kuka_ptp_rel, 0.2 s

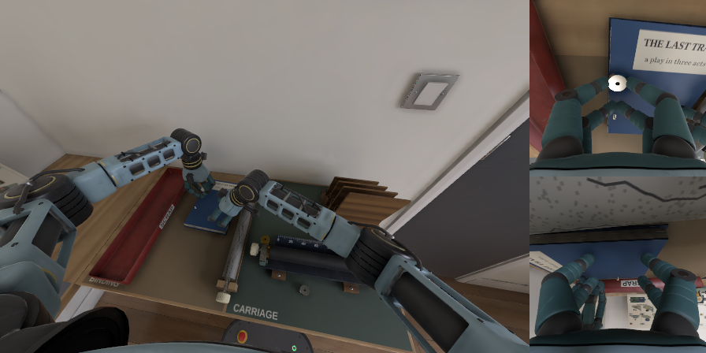R joints 52 -5 -71 71 57 -61 -109, 437 219 45, 6 59 -81, -99 11 0, 60, tips 19 -38 131, 19 38 131, -19 38 131, -19 -38 131. L joints 67 51 -77 80 79 -87 119, 510 316 38, -9 0 -100, 2 -100 0, 19, tips 18 17 131, 19 -18 131, -19 -7 127, -19 5 127. Torso joints 686. Base. Camera 130 13 586, 67 11 -74, 16 -99 0

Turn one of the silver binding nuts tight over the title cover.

R: PTP_REL {A1 0.00, A2 -0.01, A3 0.01, A4 -0.05, A5 0.02, A6 0.02, A7 -0.04}
R: GRIP(66.7)
L: PTP_REL {A1 1.43, A2 -0.02, A3 -2.11, A4 -0.19, A5 -1.16, A6 0.59, A7 -24.60}
L: GRIP(3.9)
L: SET_ring({ring_x 0.0, ring_y 1.1, ring_z 1.1})
